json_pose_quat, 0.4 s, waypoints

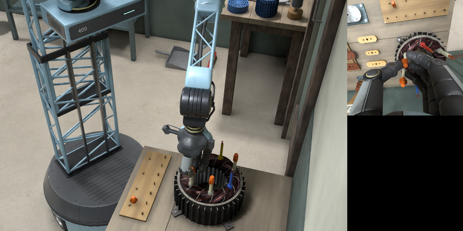R 783 -38 1033, 0 -1 -100, -43 90 -1, 15, tips 0 -18 176, 30 10 176, 0 20 179, -30 11 176. Base. Camera 1484 -677 2140, -57 46 -68, 62 78 1
{"arm": {"position": [0.783, -0.038, 1.033], "rotation": [0.000, 0.222, -0.975, 0.004], "gripper": 0.015, "thumb": [0.000, -0.018, 0.176], "index": [0.030, 0.010, 0.176], "middle": [0.000, 0.020, 0.179], "ring": [-0.030, 0.011, 0.176]}, "base": [0.000, 0.000, 0.000]}

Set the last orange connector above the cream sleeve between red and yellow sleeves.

{"arm": {"position": [0.760, -0.059, 1.072], "rotation": [0.000, 0.221, -0.975, 0.005], "gripper": 0.026, "thumb": [0.000, -0.024, 0.175], "index": [0.030, 0.021, 0.177], "middle": [0.000, 0.025, 0.178], "ring": [-0.030, 0.021, 0.177]}}
